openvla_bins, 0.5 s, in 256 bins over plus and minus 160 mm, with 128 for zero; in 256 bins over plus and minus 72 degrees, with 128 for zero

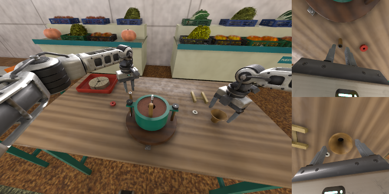R 366 77 481, 0 75 66, 37 61 -70, 90. L -97 -46 583, 0 76 66, -89 30 -34, 29. Base. Head 3 41. Camera 440, 0 -75 -66

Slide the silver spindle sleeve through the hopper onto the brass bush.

128 135 133 128 128 128 208 128 128 128 128 128 128 68 128 128 128 128 128
